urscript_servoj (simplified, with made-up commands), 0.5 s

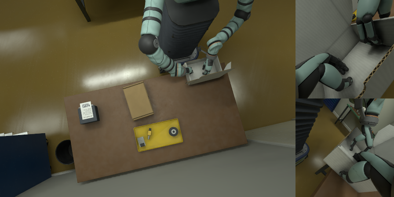R joints 92 45 -127 95 -9 13 74, 427 -116 741, 0 -2 -100, 2 100 -2, 3, tips 14 41 102, 18 56 104, 4 57 104. L joints 26 16 -48 103 21 -85 78, 434 14 732, 4 -10 -99, -99 14 -5, 17, tips 13 -29 102, 17 -59 105, 4 -58 104. Torso joints 235. Base. Camera 706 -438 1975, -13 3 -99, 22 97 0
right: servoj([1.6058, 0.7806, -2.2205, 1.6598, -0.1636, 0.2205, 1.2982])
right: rq_move(247)
right: set_thumb([0.014, 0.041, 0.102])
right: set_index([0.018, 0.056, 0.104])
right: set_middle([0.004, 0.057, 0.104])
left: servoj([0.4472, 0.2878, -0.8310, 1.7958, 0.3686, -1.4825, 1.3618])
left: rq_move(200)
left: set_thumb([0.013, -0.029, 0.102])
left: set_index([0.017, -0.059, 0.105])
left: set_middle([0.004, -0.058, 0.104])
set_torso([0.235])
set_base([0.000, 0.000, 0.0000])

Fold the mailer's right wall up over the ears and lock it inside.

right: servoj([1.5698, 0.7581, -2.2029, 1.6122, -0.1672, 0.2372, 1.2818])
right: rq_move(255)
right: set_thumb([0.016, 0.059, 0.092])
right: set_index([0.018, 0.048, 0.101])
right: set_middle([0.003, 0.056, 0.104])
left: servoj([0.4479, 0.2896, -0.8409, 1.7647, 0.3602, -1.4506, 1.3605])
left: rq_move(173)
left: set_thumb([0.013, -0.020, 0.104])
left: set_index([0.018, -0.059, 0.106])
left: set_middle([0.004, -0.059, 0.105])
set_base([0.000, 0.000, -0.0001])
